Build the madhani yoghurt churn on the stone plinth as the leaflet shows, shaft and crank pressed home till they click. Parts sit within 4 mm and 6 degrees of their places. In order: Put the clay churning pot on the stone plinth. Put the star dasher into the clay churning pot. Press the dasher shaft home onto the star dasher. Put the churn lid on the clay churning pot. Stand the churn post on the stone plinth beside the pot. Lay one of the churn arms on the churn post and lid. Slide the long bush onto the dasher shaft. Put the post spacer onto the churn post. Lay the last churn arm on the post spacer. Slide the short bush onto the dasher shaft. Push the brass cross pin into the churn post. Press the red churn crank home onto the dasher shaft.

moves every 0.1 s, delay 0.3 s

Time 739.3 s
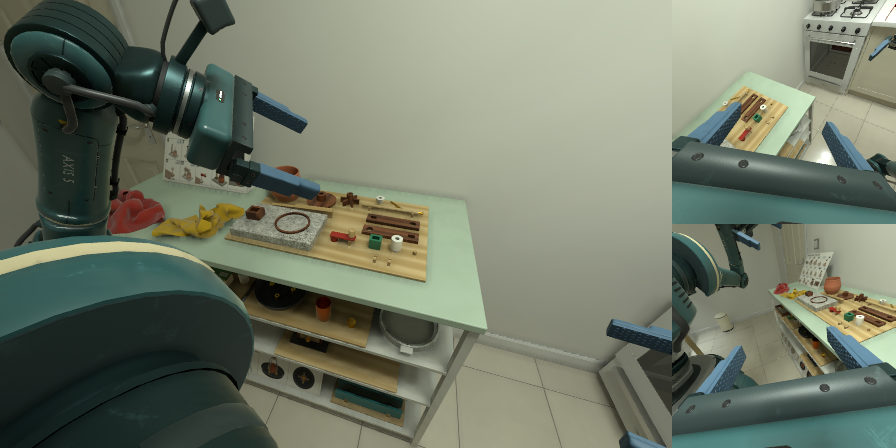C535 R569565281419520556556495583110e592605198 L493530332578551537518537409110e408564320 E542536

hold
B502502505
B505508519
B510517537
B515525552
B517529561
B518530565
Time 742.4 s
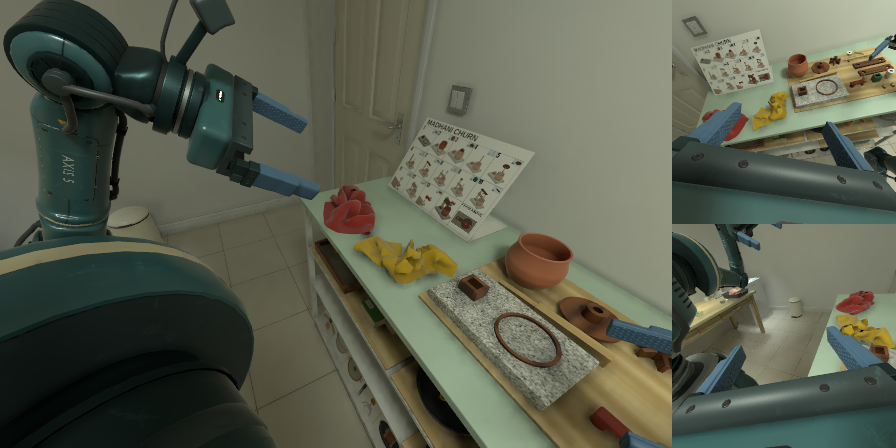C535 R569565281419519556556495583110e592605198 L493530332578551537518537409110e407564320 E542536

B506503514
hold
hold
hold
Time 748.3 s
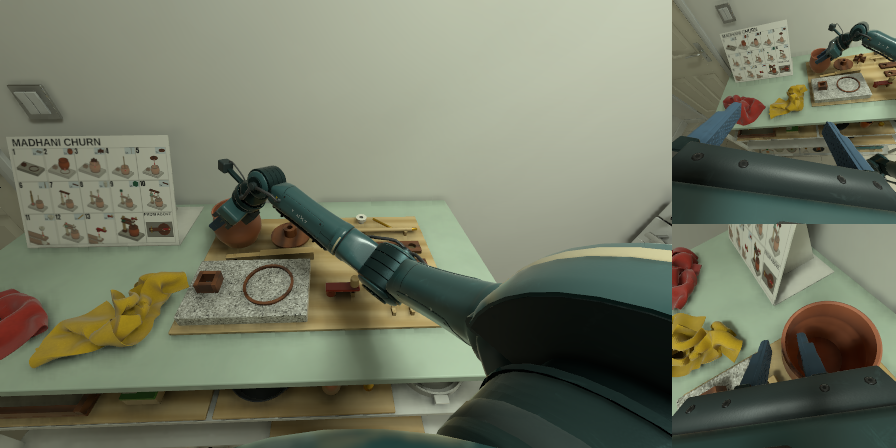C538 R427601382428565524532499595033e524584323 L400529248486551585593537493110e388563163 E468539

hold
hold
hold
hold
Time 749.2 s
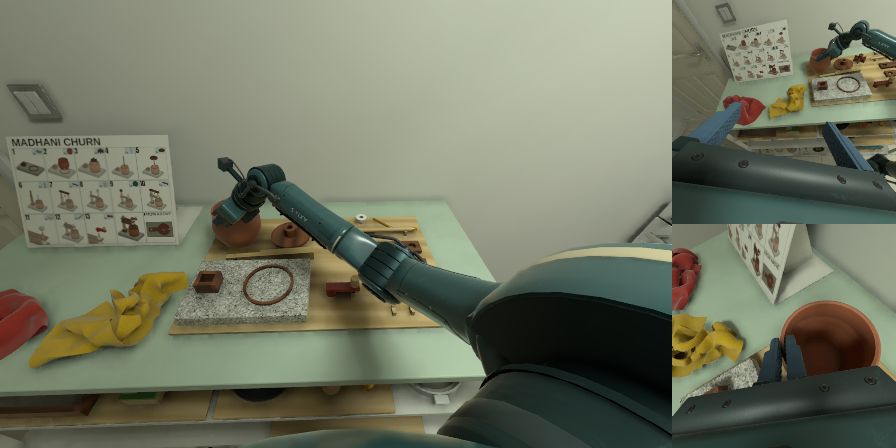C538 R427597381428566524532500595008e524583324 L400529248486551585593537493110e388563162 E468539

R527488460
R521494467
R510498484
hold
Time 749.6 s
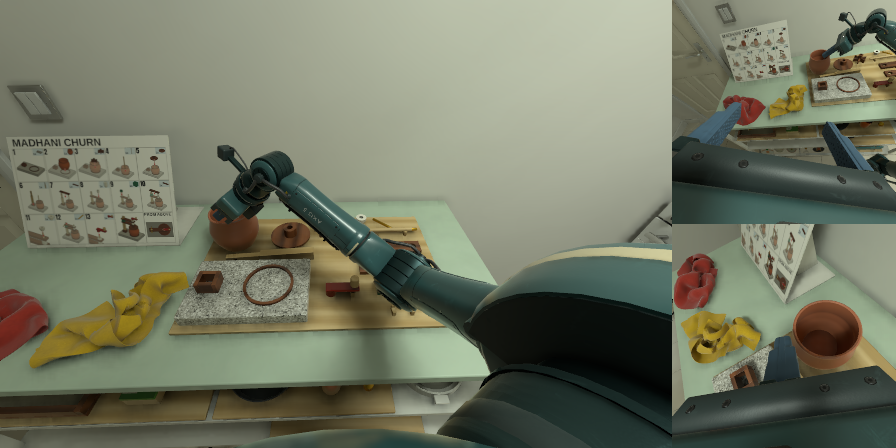C538 R436588367428565525532499595000e534589322 L400529248486551585593537493110e388563163 E468539

hold
R499499507500498500536
R498499515500497500500
R496502523499495500500
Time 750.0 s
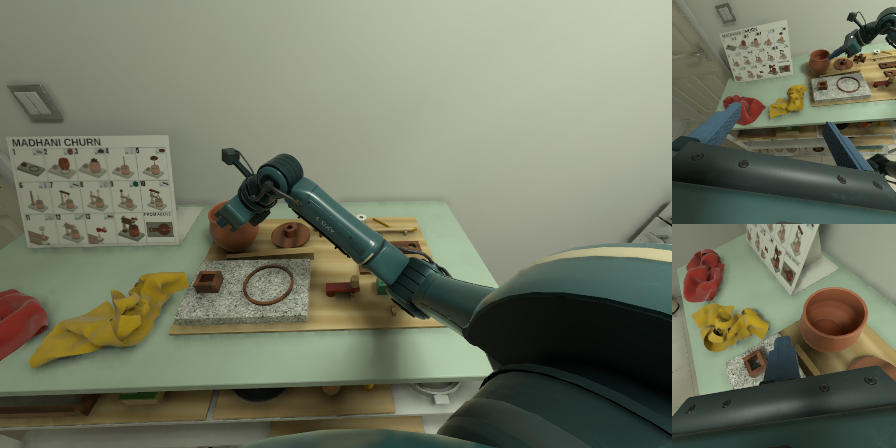C538 R438588363428565524531499595000e536591321 L400529248486551585593537493110e388563163 E468539

R496506526499494499500
R497507523499495500500
R497506516500497500500
R498504508
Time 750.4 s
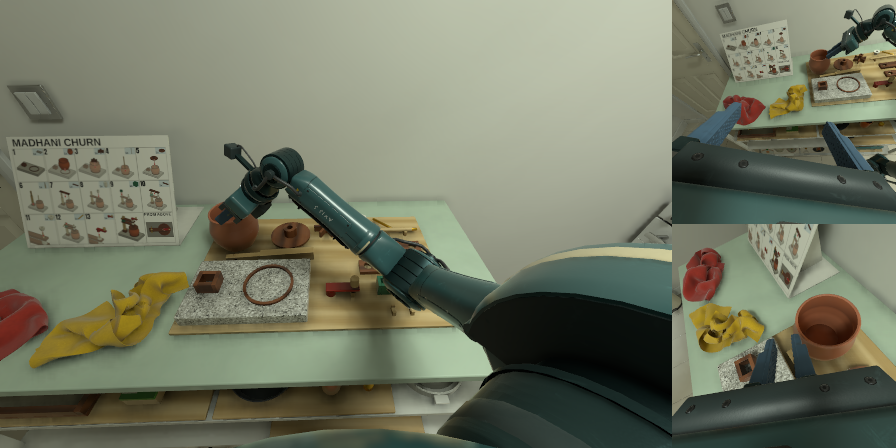C538 R437589372427566519525500597030e534586325 L400529248486551585593537493110e388563163 E468539

hold
R501500500500500500500
R501500500
R499501500
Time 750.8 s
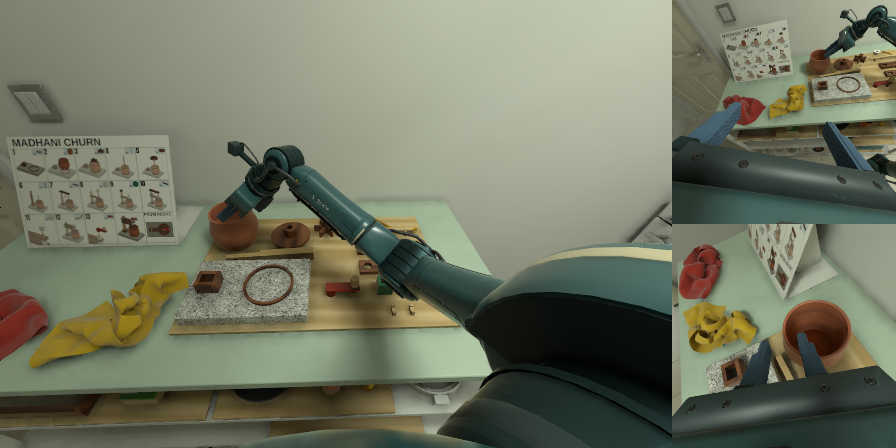C538 R436590376427566517522500597036e532584326 L400529248486551585593537493110e388563163 E468539

R493506501
R487511503
R483516504
R482519504
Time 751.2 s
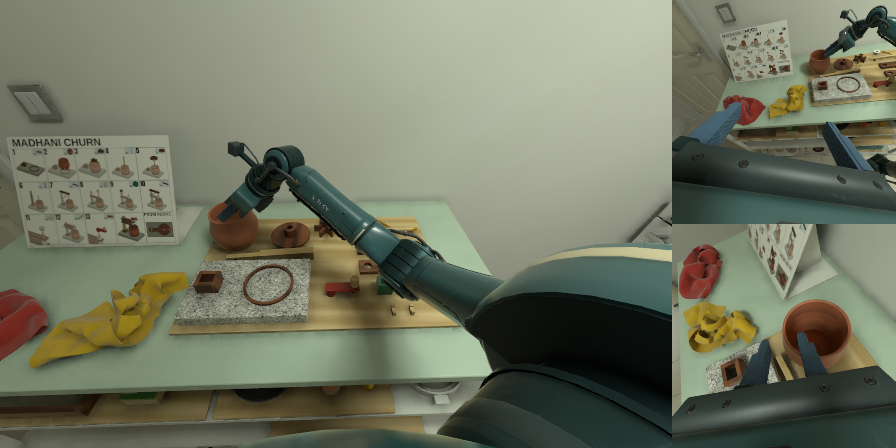C538 R435591376427566517522500597036e532584326 L400529248486551585593537493110e388563163 E468539

R486518504501500500500
R491515502
R495510501
R497506500
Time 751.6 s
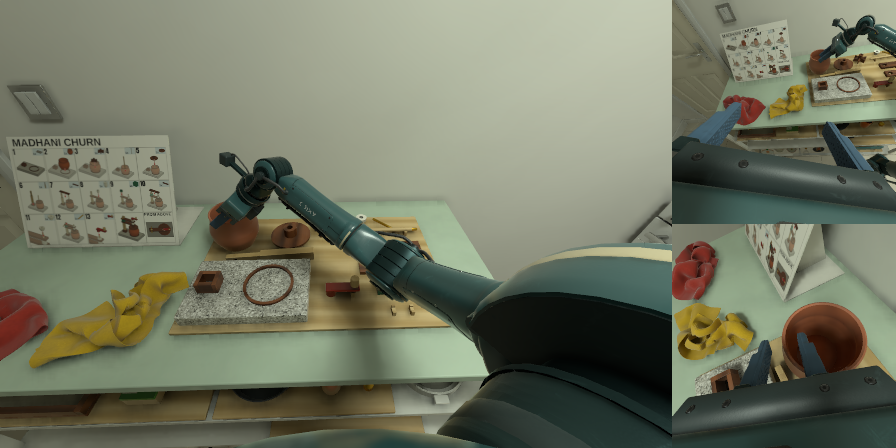C538 R428599378427566517522500598036e526584325 L400529248486551585593537493110e388563163 E468539

hold
hold
R501500501500500500464
hold
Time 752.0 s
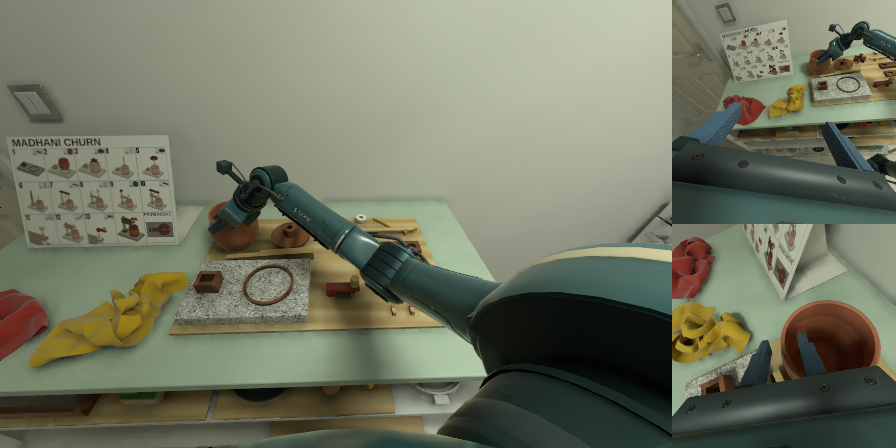C538 R427601378427566517522499598036e525584324 L400529248486551585593537493110e388563163 E468539

hold
hold
hold
hold
hold
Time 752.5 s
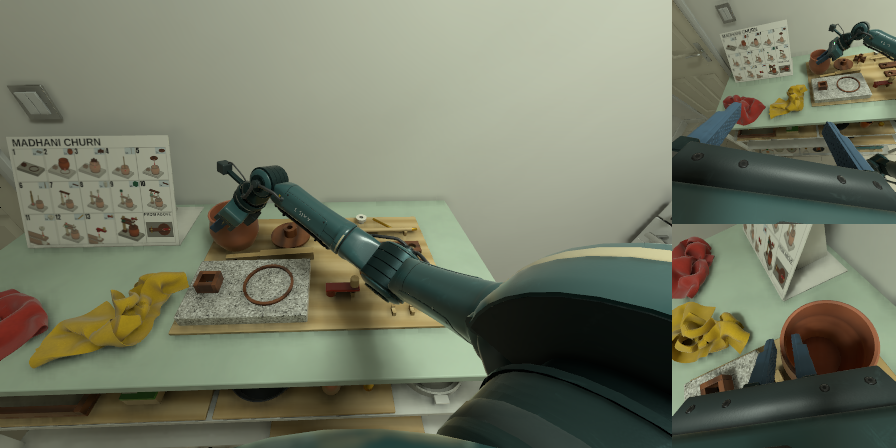C538 R427601378427566517522499598013e525584324 L400529248486551585593537493110e388563163 E468539

hold
R500496499499500500500
R500492499
R500489500
R500488500
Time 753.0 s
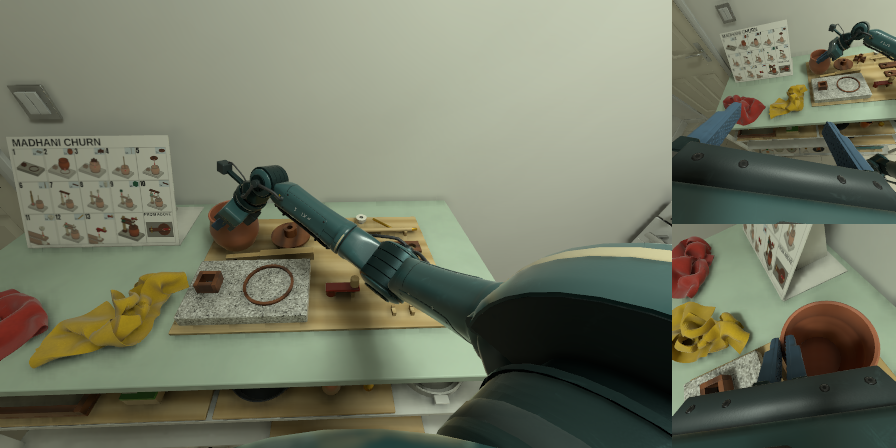C538 R427601378427566517522500598008e525583324 L400529248486551585593537493110e388563163 E468539

R500492500
R500495500
hold
hold
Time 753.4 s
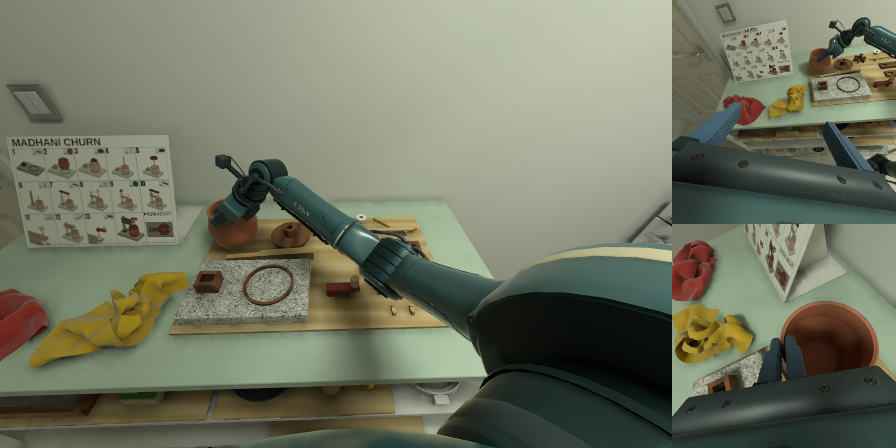C538 R427598378427566516522501598008e525582325 L400529248486551585593537493110e388563163 E468539

hold
hold
R502490498
R505483493e503502500
R511481484502501500500
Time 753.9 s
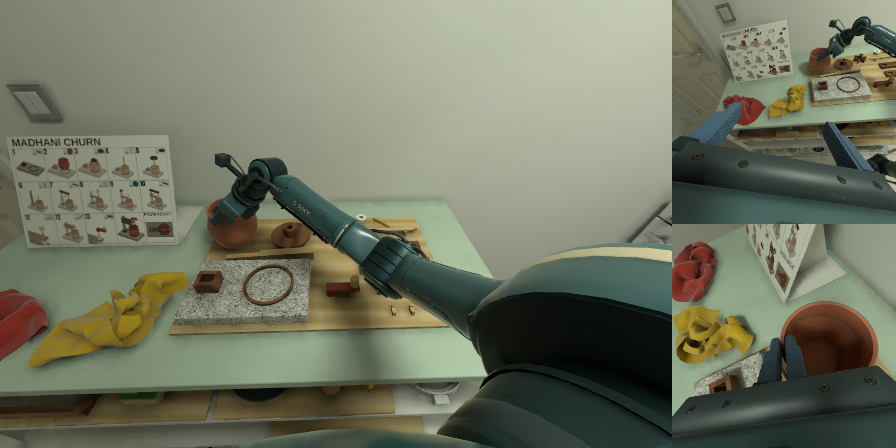C538 R427598378427566516522501598008e525582325 L400529248486551585593537493110e388563163 E468539

R517486475
R521488470501501501500
R522489469500502501500
R522491468
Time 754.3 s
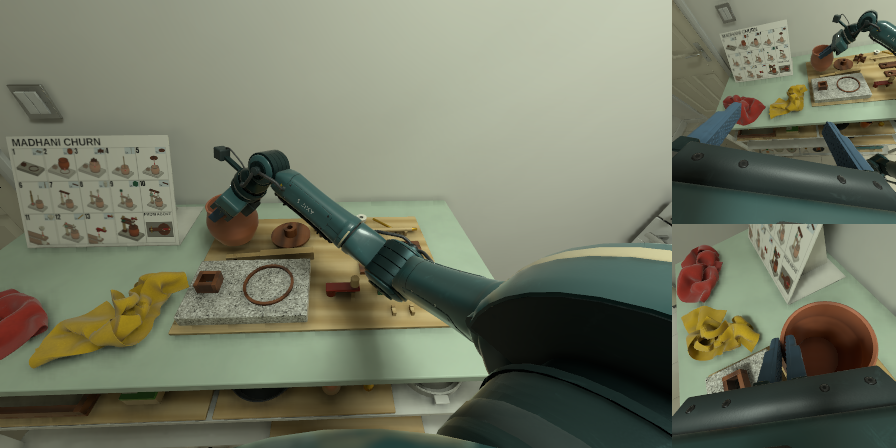C538 R431591372427566518523499597008e529585324 L400529248486551585593537493110e388563163 E468539

R522493468501501500500
R522495467501502500500e519514490
R522496467e518514488
R522498468500501500500
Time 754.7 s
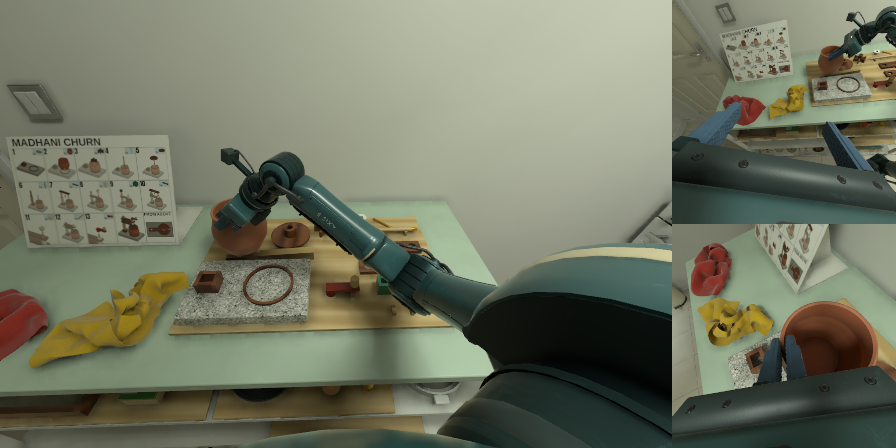C538 R441587359427566520526500597008e539591322 L400529248486551585593537493110e388563163 E468539

R522500468501502500500
R521502468501502500500
R520503470
R516503476500501500500
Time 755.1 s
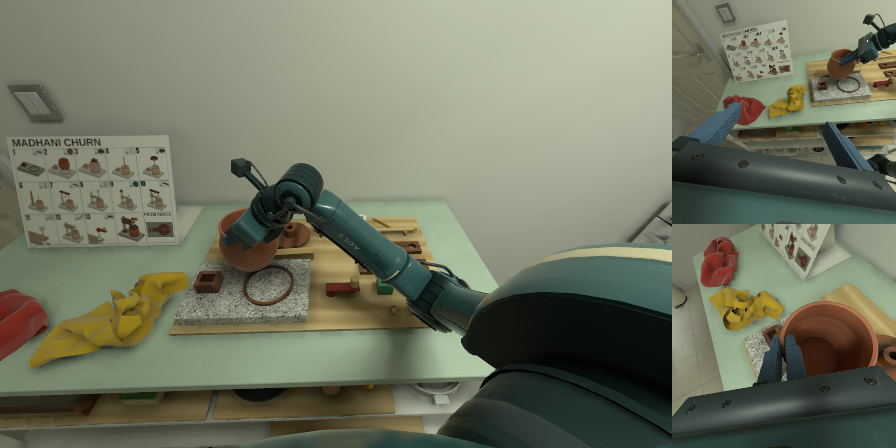C538 R450587345428566522529499596008e548597317 L400529248486551585593537493110e388563163 E468539

R512503483
R506502491
R502501497
hold
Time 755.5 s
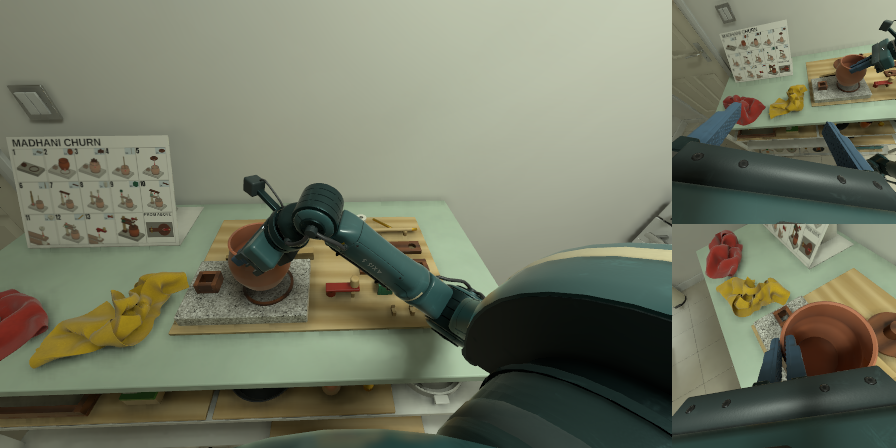C538 R457588335428566523531500595007e554600313 L400529248486551585593537493110e388563163 E468539

hold
R500506500502500498500
R499513500503500497500
R499515500503500498500
R500512500501500499528
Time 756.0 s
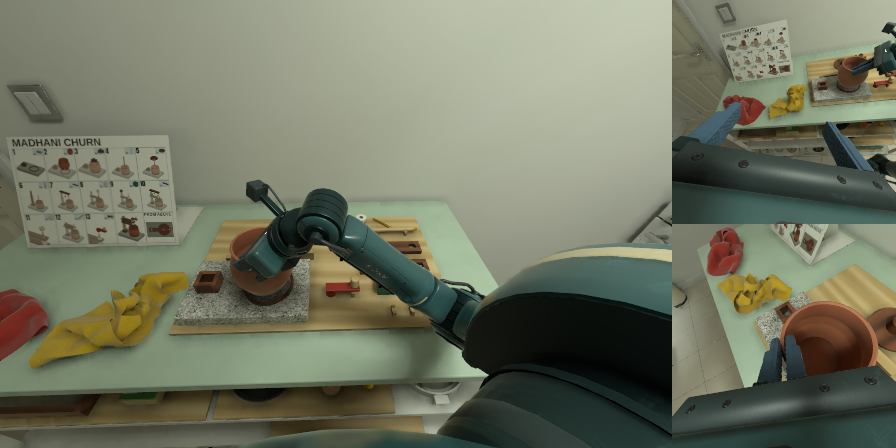C538 R457589334429566524530499595007e555600312 L400529248486551585593537493110e388563163 E468539

R501507499
hold
R500501500
hold
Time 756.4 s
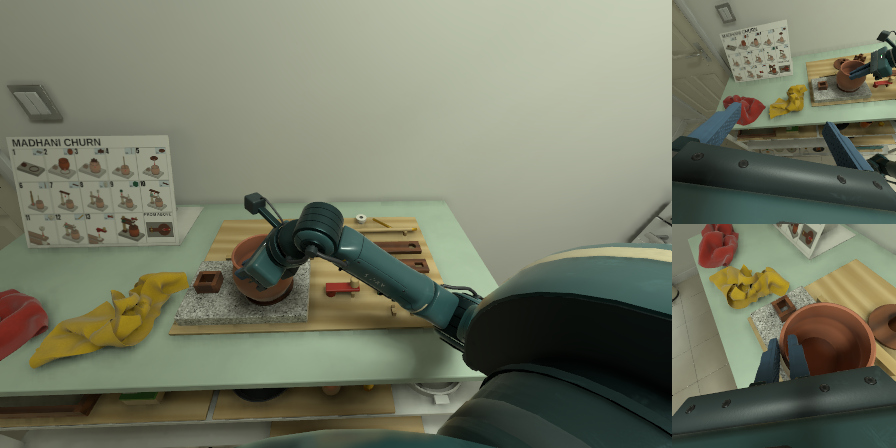C538 R457595334430567525530496595022e556601311 L400529248486551585593537493110e388563163 E468539

hold
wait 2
R503493499
R505485498
R508478497
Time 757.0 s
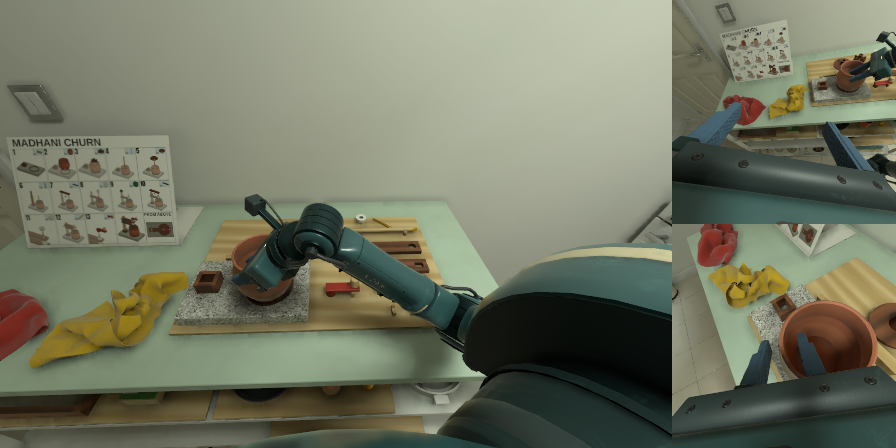C538 R457595334430567525530496595035e556601311 L400529248486551585593537493110e388563163 E468539

R509476497e494495508
R507479498
R504484498
R502491499
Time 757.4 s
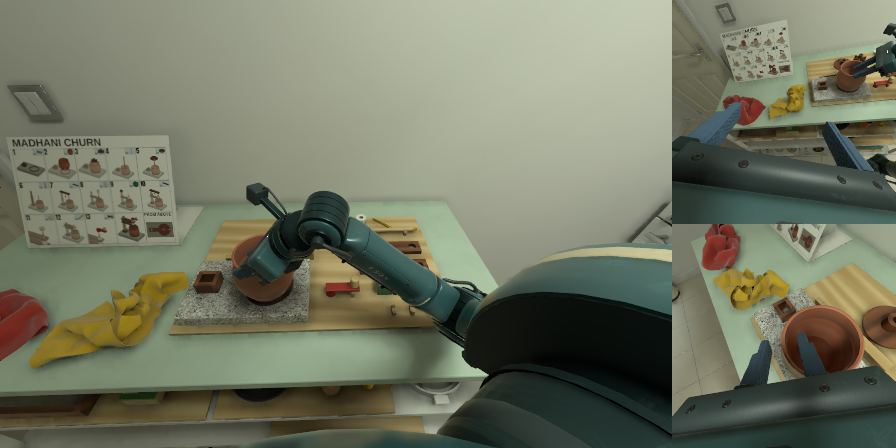C538 R460586333430567525530496595035e555599314 L400529248486551585593537493110e388563163 E468539

R501497500
hold
hold
B498498505
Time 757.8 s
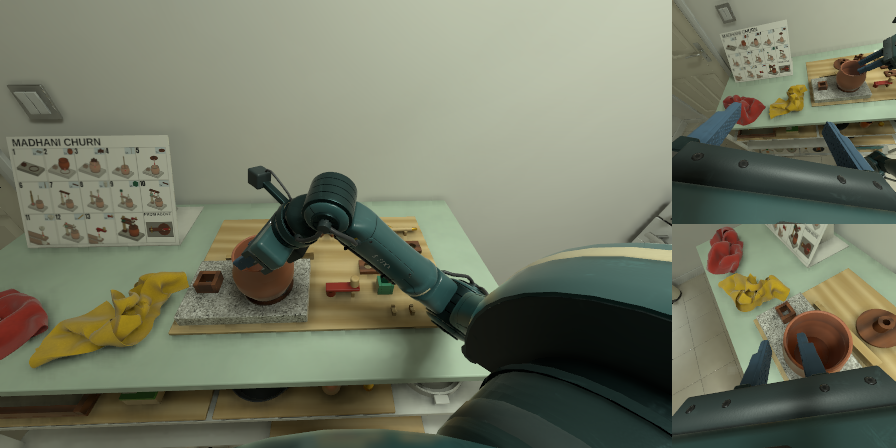C538 R461582332430567525530496595035e554598316 L400529248486551585593537493110e388563163 E468539

B494492519
B489484537
B486479549
B486478549
B489483538
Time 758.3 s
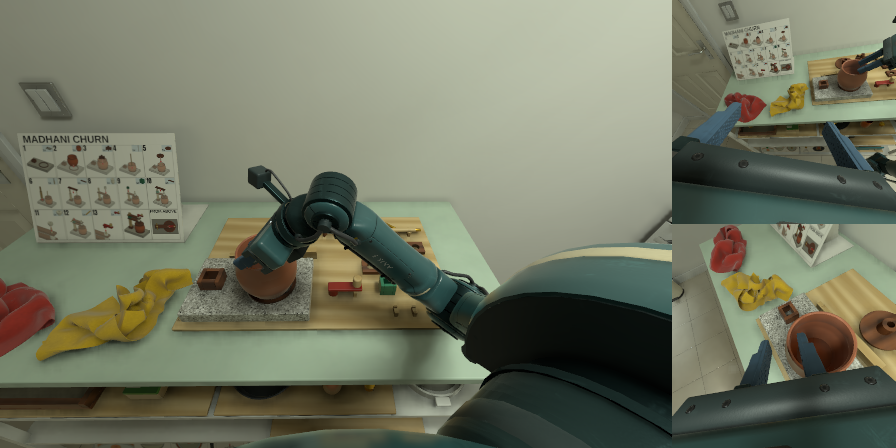C538 R461582332431568525530496595035e554597316 L400529248486551585593537493110e389563163 E468539

B494492520
hold
hold
hold
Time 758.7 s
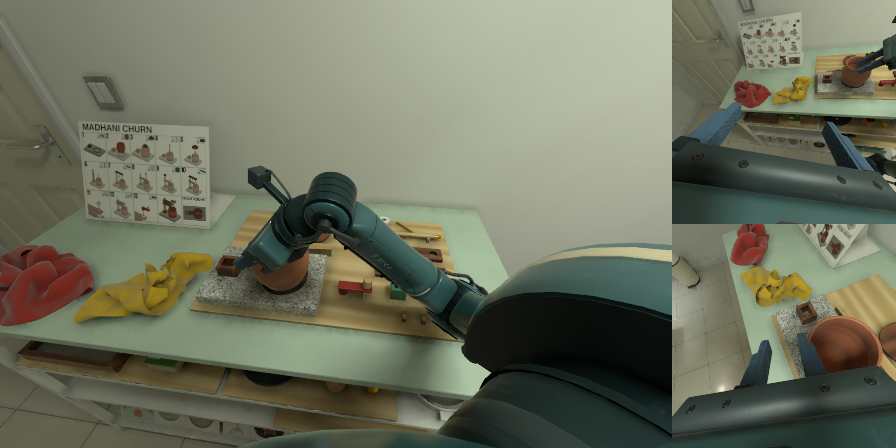C538 R461582332430567525530496595035e553598316 L400528248486551585592537493110e387563163 E468539

hold
hold
hold
R507501511498503498500
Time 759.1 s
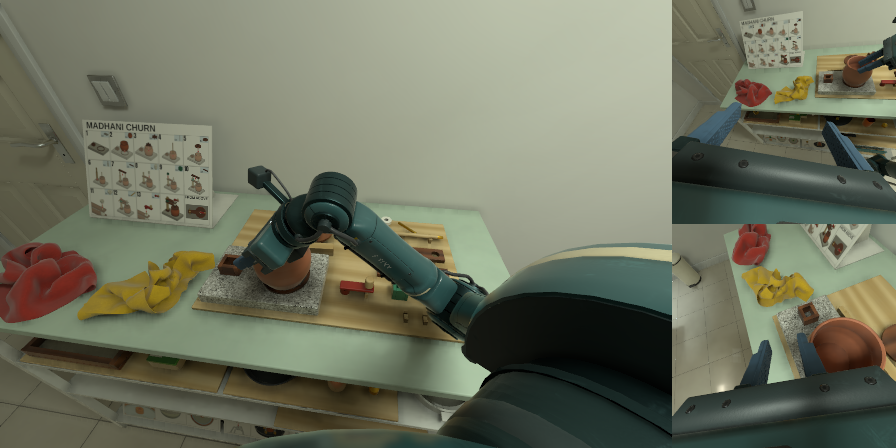C538 R461582332430567525530496595035e554598316 L400529248486551585593537493110e388563163 E468539

R515502523495508495500
R524503536493512493500
R531503545491515491500
R535504550489517490500e512478518
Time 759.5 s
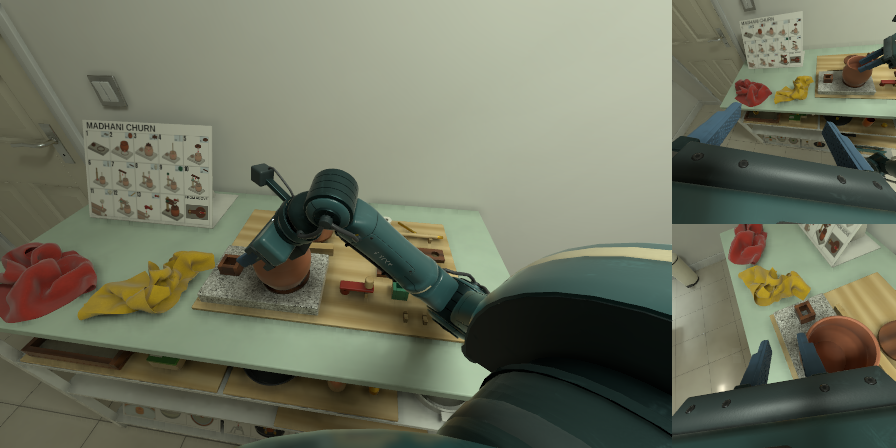C538 R464582337434571526535498594035e555596317 L400529248486551585593537493110e388563163 E468539

R536504552489518489500e515472521
R537506553489518489500e517468521
R537509552489518489500e511473517
R536516550490518489500
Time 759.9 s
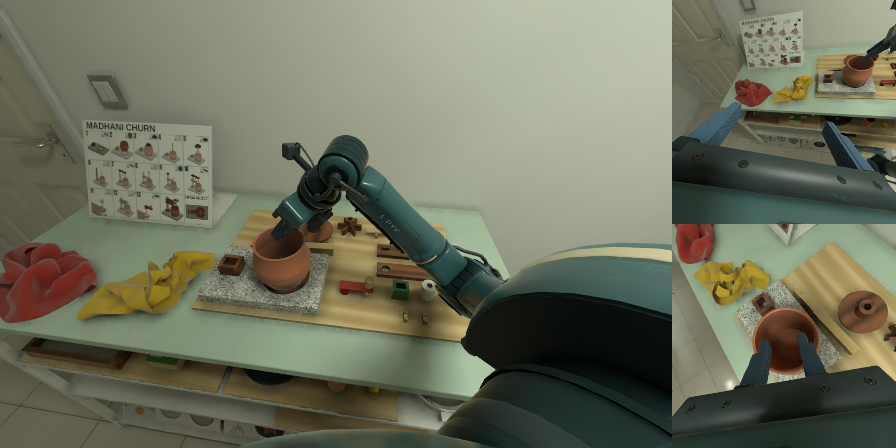C538 R478584358452583528557505582035e560587324 L400529248486551585593537493110e388563163 E468539

R534524548490517489500
R532528547490516490500
R532530545491516490500
R530529542492515491500
